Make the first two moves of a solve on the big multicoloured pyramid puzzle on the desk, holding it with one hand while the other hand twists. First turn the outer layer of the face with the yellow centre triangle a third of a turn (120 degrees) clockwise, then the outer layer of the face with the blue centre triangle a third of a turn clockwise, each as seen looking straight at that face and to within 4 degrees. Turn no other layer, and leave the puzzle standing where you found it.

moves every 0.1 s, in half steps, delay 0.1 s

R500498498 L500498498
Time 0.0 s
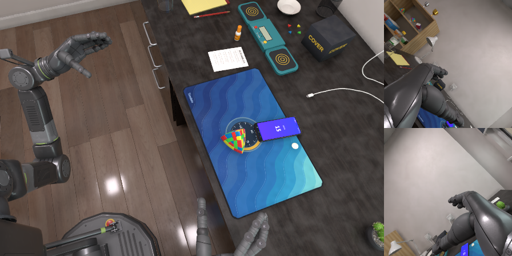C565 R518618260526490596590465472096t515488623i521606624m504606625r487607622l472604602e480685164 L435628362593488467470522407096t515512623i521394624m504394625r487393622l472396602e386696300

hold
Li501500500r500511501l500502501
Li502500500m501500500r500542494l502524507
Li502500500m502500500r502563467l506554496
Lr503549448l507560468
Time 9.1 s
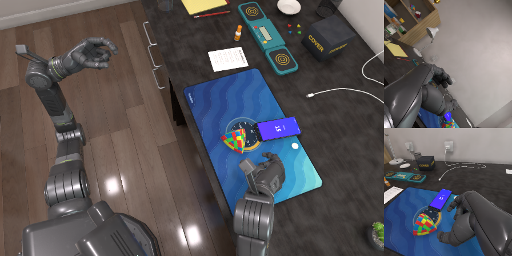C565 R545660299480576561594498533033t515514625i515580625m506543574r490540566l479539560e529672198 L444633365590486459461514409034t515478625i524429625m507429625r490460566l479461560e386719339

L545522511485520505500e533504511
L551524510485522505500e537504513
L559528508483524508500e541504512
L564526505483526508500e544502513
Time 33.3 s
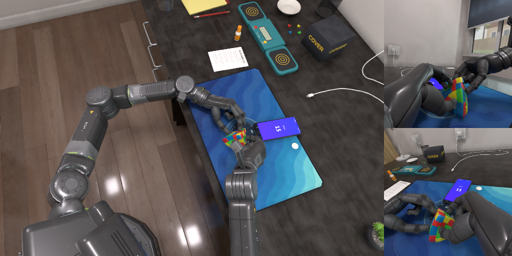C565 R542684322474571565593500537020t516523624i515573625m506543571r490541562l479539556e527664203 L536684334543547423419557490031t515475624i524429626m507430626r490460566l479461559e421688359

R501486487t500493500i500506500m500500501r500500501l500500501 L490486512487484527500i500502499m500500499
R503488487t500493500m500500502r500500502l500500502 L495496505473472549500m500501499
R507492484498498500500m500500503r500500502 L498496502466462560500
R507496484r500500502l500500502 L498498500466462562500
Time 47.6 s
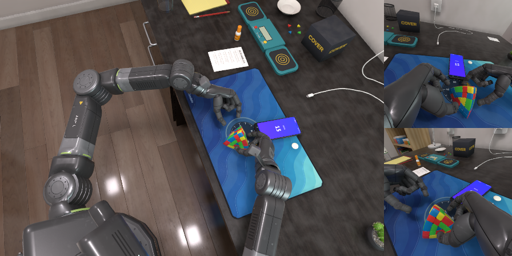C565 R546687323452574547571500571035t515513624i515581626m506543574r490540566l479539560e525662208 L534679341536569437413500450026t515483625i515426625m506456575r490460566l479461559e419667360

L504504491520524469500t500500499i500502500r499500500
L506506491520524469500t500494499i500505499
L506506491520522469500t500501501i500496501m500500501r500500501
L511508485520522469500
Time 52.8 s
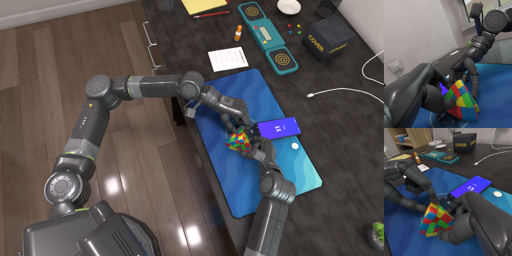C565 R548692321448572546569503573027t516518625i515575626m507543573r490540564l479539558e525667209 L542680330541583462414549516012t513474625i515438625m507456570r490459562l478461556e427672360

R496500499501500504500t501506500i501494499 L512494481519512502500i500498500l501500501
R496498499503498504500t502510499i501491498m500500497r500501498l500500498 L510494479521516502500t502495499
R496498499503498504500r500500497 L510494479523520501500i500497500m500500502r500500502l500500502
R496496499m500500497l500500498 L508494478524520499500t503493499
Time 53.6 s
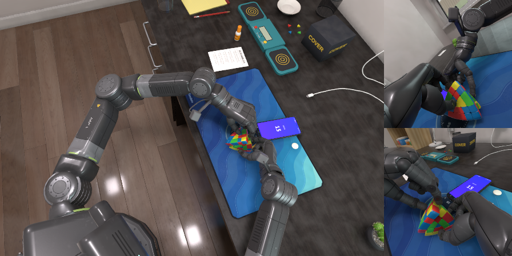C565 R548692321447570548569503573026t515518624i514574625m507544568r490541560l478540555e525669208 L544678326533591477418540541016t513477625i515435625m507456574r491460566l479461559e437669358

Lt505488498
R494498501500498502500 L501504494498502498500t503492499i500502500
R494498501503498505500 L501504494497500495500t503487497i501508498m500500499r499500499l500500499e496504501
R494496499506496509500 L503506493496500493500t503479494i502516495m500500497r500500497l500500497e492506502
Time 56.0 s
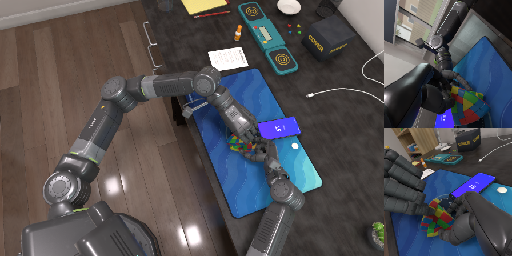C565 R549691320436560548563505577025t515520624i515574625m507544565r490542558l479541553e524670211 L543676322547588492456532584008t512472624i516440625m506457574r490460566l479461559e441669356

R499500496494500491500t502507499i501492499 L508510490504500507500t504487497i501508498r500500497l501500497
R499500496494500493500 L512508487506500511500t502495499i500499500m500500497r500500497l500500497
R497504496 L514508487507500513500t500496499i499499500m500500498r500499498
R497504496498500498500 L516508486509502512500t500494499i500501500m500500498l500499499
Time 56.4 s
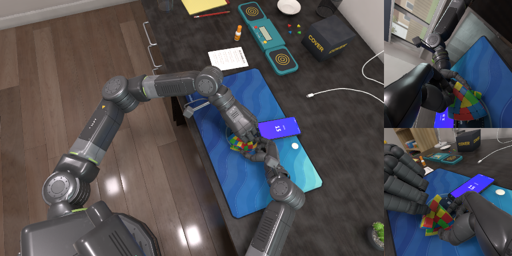C565 R549691320439564546564505577024t516520624i515574625m507544565r490542558l479541553e524668211 L543676322542590495454526585000t516464623i517448622m507457570r490460562l479461556e445667354

R497502496500500500500t500507499 L514508487508502511500t500492498i500503499r500499499l500499499
R498500498 L512508489506502509500t501491498i501504499m500499498
L511510492506500507500t501489497i501504498m500499498r499499498l500499498
L509512492i501504499m500500497r499499498
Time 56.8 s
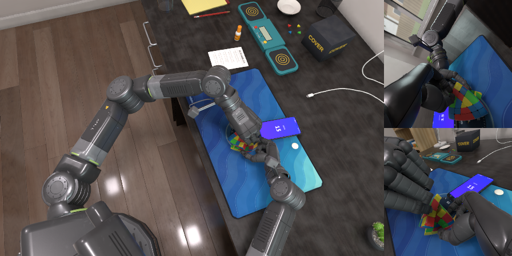C565 R550691320439564546564505577024t517520624i515573625m507544565r490542558l479541553e524668211 L544675321537593499453520586000t516464623i517449622m507456568r490459560l478460555e448664353

L507512492t500492498i500501500m500500497r500499497l500499498
R496502499 Lt499494499i499499501m500500497l500499498
Rt500506499 Lt499497499i499496501m500499498r500499498
Ri501494500 Lt499497500i499495502m500499500r500499500l501500500
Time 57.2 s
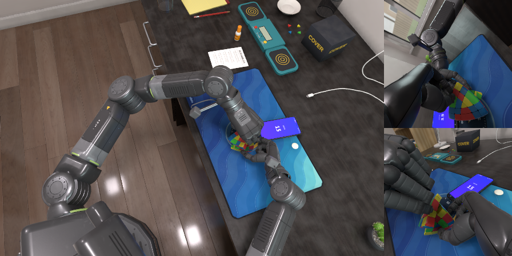C565 R550691320439564546564505577024t516520624i515573625m507544565r490542558l479541553e524668211 L545675320535594501452517586000t516465623i517449623m507456564r490458557l478458552e450663352

Rt499505500 Lt499497500i499495502m500500502r500500502l501501502
Lt499500501i499493502m500501509r500502508l501502507
Rt499503500i500495499m500500501r500499501l500499501 Lr500502505
Ri500496499m500500502 Ll500501504
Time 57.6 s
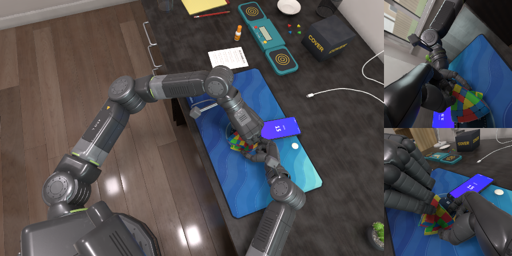C565 R550691320439564546564505577023t516520624i515573626m507544565r490542558l479541553e524668211 L545675320535594501452517586007t515471625i516442625m507456570r490459562l479460556e450663352

Rt500502500m500500503r500499502l500499502 Lt501494499m499500502r500500502l500500502
Rt500501500i501497500m500500503r500500502 Lt501492498m499500502
Ri501498500m500500503r500500503l500499502 Lt501491498r500500502l500500501
Rt499500500l501499502 Lt502490498m500500501r500500502
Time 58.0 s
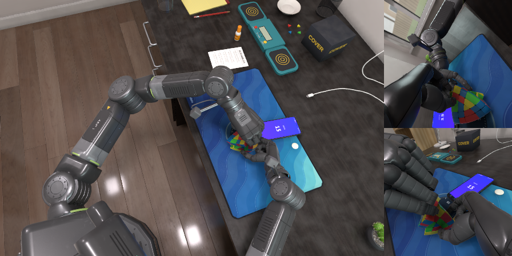C565 R550691320439564546564505577024t516520624i515574625m507544569r490541561l478540555e524668211 L545675320535594501452517586009t514472625i516440625m506456574r490459565l479460559e450663352

Ri500498500m500500502r500499502l501500502 Lt502490498
Rr500499502 Lt502489498
Rt501501500m500500502l500500501 Lt502489497
Rl500500501 Lt502489497
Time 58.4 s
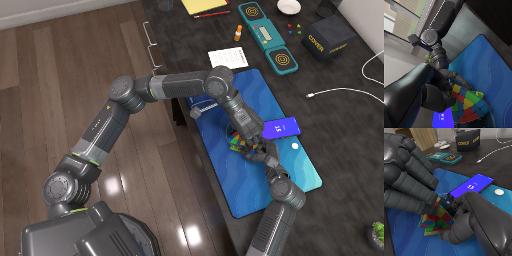C565 R550691320439564546564505577025t515519624i515574626m507544571r490540563l479540557e524668211 L545675320535594501452517586007t514470625i516440625m506456574r490459566l479461559e450663352

R496500499497500496500 L500510498495502497500t502489497
R496500499494500493500t501501500 L494508501494500493500
R494500501494500491500r500500501 L489508504492500489500
R494498501494500491500 L489508506488496492500
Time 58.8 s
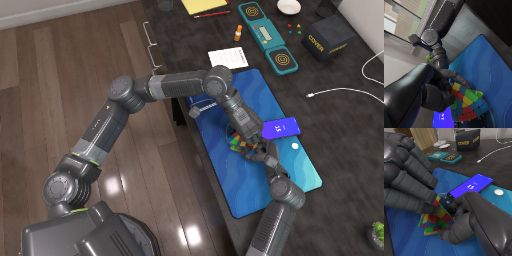C565 R550692320441567545564505577025t515519625i515574626m507544572r490540564l479540558e524667211 L544675321538593499452520586002t515465624i516440625m506456574r490459566l479461559e447665354

L494508511480490500500t501494499
R496496499497500496500m500500501 L501508512471484510500t501496500e491510504
L503510514466480515500t501498500
Rl500500501 L503512514464480516500t501500500
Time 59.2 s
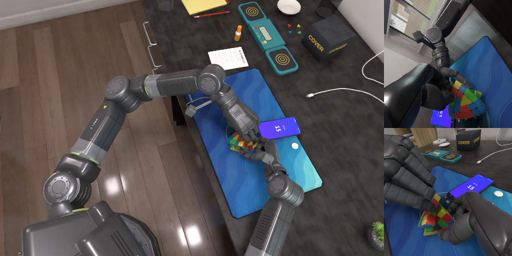C565 R549692320443570543564505577026t515519625i515574626m507544573r490540565l479540558e523666211 L543676323537592489446531578000t516461623i516440625m506456574r490459566l479461559e444667355

L503514516466480515500t500501500
L503516516466480515500t500503501
L503516514467480517500t500504501
L504516509471482516500t500505501
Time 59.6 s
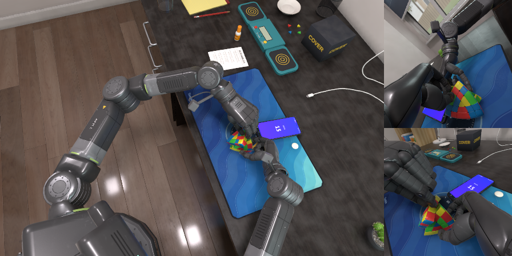C565 R549692320443570543564505577025t515519625i515574626m507544573r490540565l479540559e523666212 L543677326531592475435539565000t515461623i516440625m506456574r490459566l479461560e443669356

R497500496 L506512501
R497498496503500504500 L509508492495496505500t501504501
R499498496506500507500 L511504485504498507500t501504502
R501498496508498511500 L515502485506500511500
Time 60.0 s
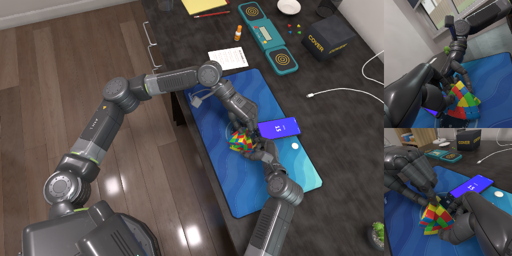C565 R549692320442569543564505577025t515519625i515574626m507544573r490540565l479540559e524666211 L544678327526590466427542554005t514468624i516440625m506456574r490459566l479461559e443670355

R501498494508500509500 L517502482509500512500
R499498494506500507500 L513502485508500511500
Rt500501500 L508504488506500507500t502495499
Lt502494499
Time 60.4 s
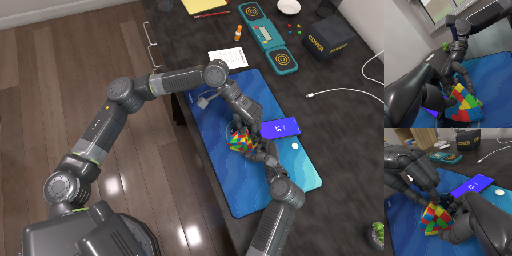C565 R549691320439564546564505577025t515519625i515575626m507544573r490540565l479540559e524668211 L546677326520594471424533555010t514473626i516440625m506456574r490459566l479461560e448666353

R498498498 Lt502492498
Lt502492498
Lt502491498
R497498496 L502508491t502491498
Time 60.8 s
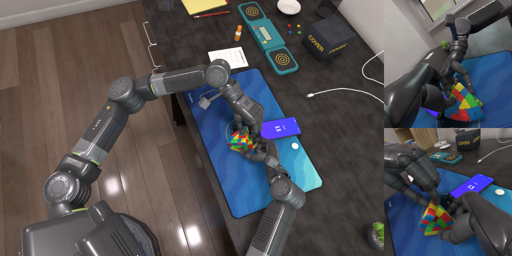C565 R550691320439564546564505577025t515519625i515574626m507544573r490540565l479540559e524668211 L546677326519594472423532555008t515471625i516440625m506456574r490459566l479461560e448666353

R497498496502500502500 L502506489505506495500t502490498
R497498496503500504500 L501504485512514487500
R497498496505500505500 L503504483517520484500t502490497
R497498496506500507500 L502504481519522484500t502490497
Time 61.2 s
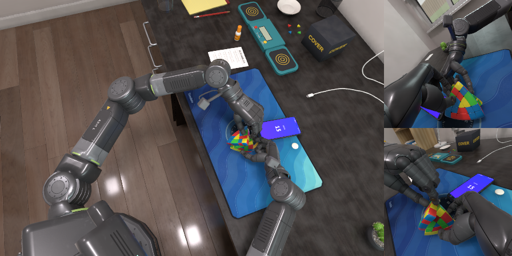C565 R550691320438563547564505577025t515519625i515574626m507544573r490540565l479540559e524669210 L546676325522594475428533561006t515469625i516440625m506456574r490459566l479461560e448666353

R497498496506500507500 L504506481521524485500e513498493
R498498498506498507500 L504506481524526487500t501492498
L502508481526526488500
R496500499 L500510482526526488500
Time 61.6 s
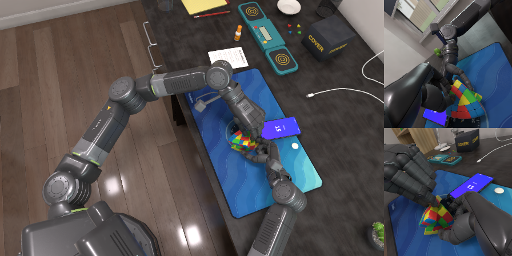C565 R550691319435558549563505577025t515519625i515575626m507544573r490540565l479540559e524671211 L547675323528595486441529576003t516466624i516439626m506456574r490459566l479461560e450664352

L498512480523528485500t500494499
L494512481523530483500
L492514481523530481500t499494499
R496498499 L492516483523528481500
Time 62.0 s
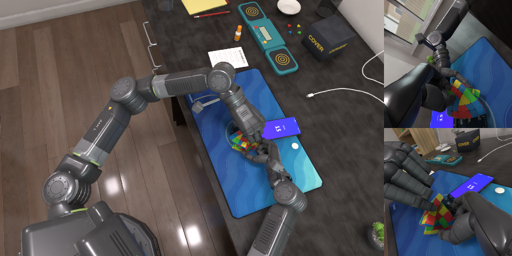C565 R550691319435558549563505578026t515519625i515575626m507544573r490540565l479540559e524671211 L545675322536593496458520589004t516466624i516439626m506456574r490459566l479461559e450664352

L495514485516522486500t499494499
L498514490509512494500
hold
hold
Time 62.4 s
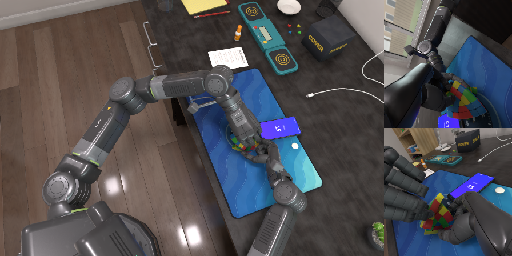C565 R550691319435558549563505578026t515519625i515575626m507544573r490540565l479540559e524671211 L544675320543590500470514594005t515467625i516439626m506456574r490459566l479461559e450665352

Li499500500
L503512493502506498500
L496514493508514490500
R494498499 L492518491515522483500
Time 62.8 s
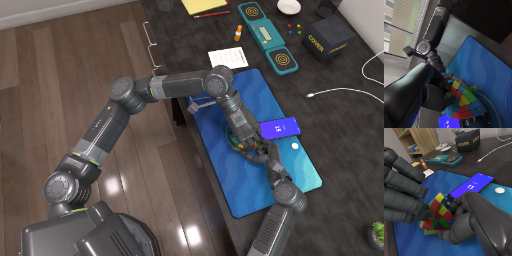C565 R550691319435558549563505578026t515519625i515575626m507544573r490540565l479540559e524671211 L544676320544590501472513595005t515467625i515439626m506456574r490459566l479461559e450665352

R494498499498500498500 L488520492518526478500e482516510
R494498499497500496500 L486522493517528476500e480516510
R494498499497500496500 L487522495515528476500t500492498
R494498501497500496500 L487522497515528474500i500501499
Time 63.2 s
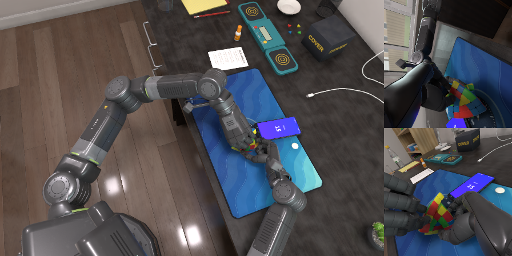C565 R550691320436560548563505577026t515519625i515575626m507544573r490540565l479540559e524670211 L541677320559581503491503600005t515467625i515439626m506456574r490459566l479461560e444667355

R494500501497500496500 L487522499515528474500
R494500501497500496500 L485524499515528474500t500493498
R494500499497500496500 L487524499515526472500i500502500
R494500499497500496500 L487524499513526473500t500494498
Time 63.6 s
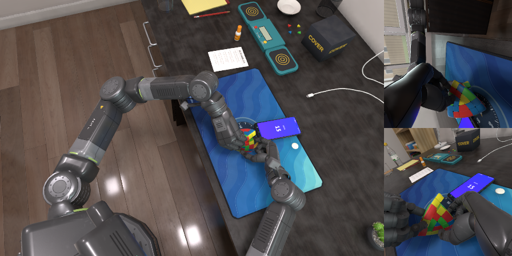C565 R549691320438562547564505577026t514519625i515575626m507544573r490540565l479540559e524669211 L538679320572569500507493600004t515466624i515438625m506456574r490459566l479461560e439671357

R494500499497498496500 L488522501511524473500
L492520502510520479500i500504499
L498514498506512489500t500495499
R496498499
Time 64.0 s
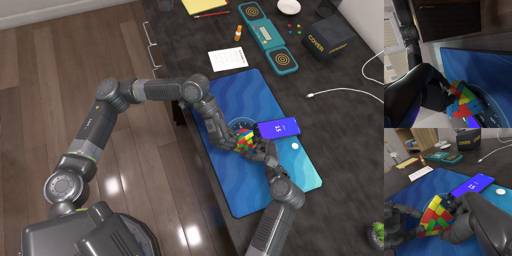C565 R549692320438564546563505577026t514519625i515575626m507544573r490540565l479540559e524669211 L536681321581558495517484597004t515466624i515438626m506456574r490459566l479461560e434675358

L505506495t500496499
Li501505499
L504506497500502500500t500496499
R496498499500500498500 L502510498505506497500
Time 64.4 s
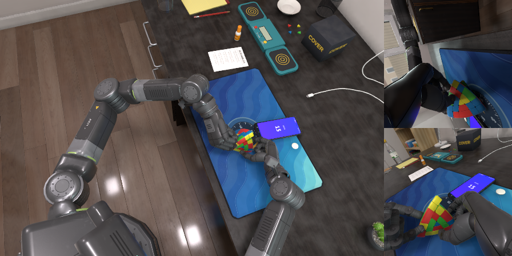C565 R549692320438564546563505577026t514519625i515575626m507544573r490540565l479540559e524669211 L536681321581558495517484597004t515466624i515438626m506456574r490459566l479461560e433675358

L496514499511512492500
R495500497499502496500 L492516500514514487500
R495500497499502494500 L490518502515516485500i500505499
R495498497498502492500 L491516504515514485500t500496500
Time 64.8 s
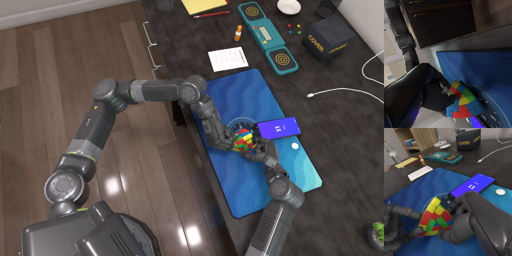C565 R549692320440566546564504577026t515519625i515575626m507544573r490540565l479540559e524668210 L534683322585552493523475594003t514466624i516440626m506456574r490459566l479461560e431676359

R496498499499500494500 L491514504513512485500e480504504
R496498499499500494500e498490502 L491514504511510485500t501497500i500503499
R494498499499502494500 L493512504512508487500t502498500i500502499
L494510501509506492500t502499500i500501499
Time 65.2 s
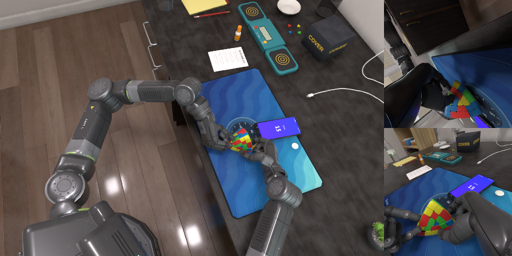C565 R549692320443568546565503576026t515519625i515575626m507544573r490540565l479540559e525667210 L533685322589545491526466590001t514465624i516442625m506456574r490459566l479461560e427677360

Li500500499
Lt502500499
Li499499500
Lt502501500
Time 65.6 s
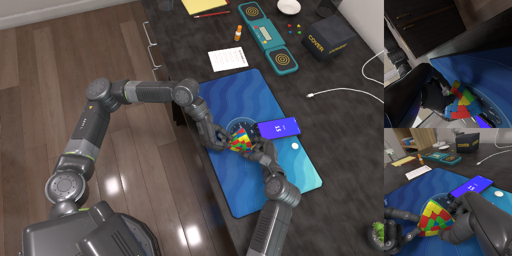C565 R549692320444569546565502576026t515519625i515575626m507544573r490540565l479540559e525666209 L532686323590542491527463589001t515465624i516442624m506456574r490459566l479461560e425677360

Lt502506500i499493501
Lt502514500i499486500
L500500498t502519500i499486501
Lt500513500
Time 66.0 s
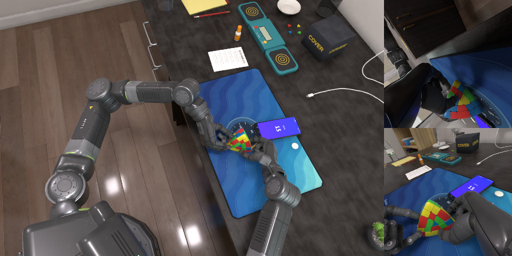C565 R549692320444569546565502576026t515519625i515574626m507544573r490540565l479540559e525666209 L532686323590543491527463589020t517478624i515429625m506456574r490459566l479461560e426677360

Lt499504500
Lt498498501
Ri500498500
L496496501t499498500
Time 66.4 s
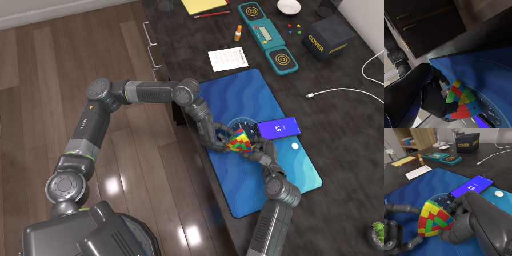C565 R549692320444569546565502576026t515519625i515574626m507544573r490540565l479540559e525666209 L532686323590543490527463589026t515482625i515426626m506456574r490459566l479461560e426677360

L494494501
L490492502
L490492502
L492494502
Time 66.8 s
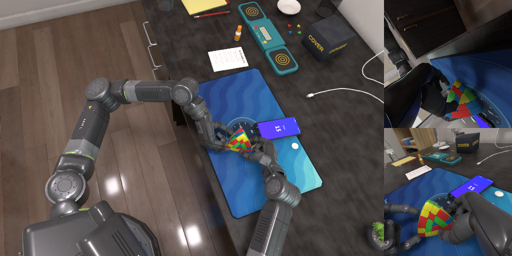C565 R549692320444569546565502576026t515519625i515574626m507544573r490540565l479540559e525666209 L531686323590543490527463589024t515480624i515426626m506456574r490459566l479461560e425677360

hold
hold
hold
R504494491 L494484509491490508500
R509488484500498498500 L492472522483482518500
